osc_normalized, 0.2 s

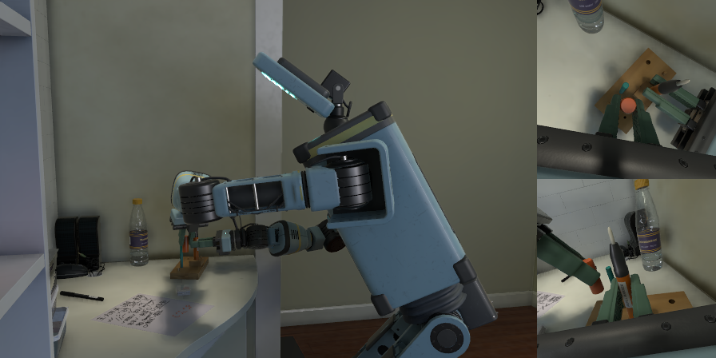R 598 -124 91, 95 31 -9, 31 -95 0, 14. L 603 -68 114, 33 -37 -87, -75 -67 0, 18. Base. Camera -30 1305 506, 25 -96 -13, -97 -26 0

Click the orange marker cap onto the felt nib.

[0.000, 0.000, -0.039, 0.000, 0.000, 0.000, 0.99, -0.003, -0.015, 0.077, 0.000, 0.000, 0.000, 1.00, 0.000, 0.000, 0.000]
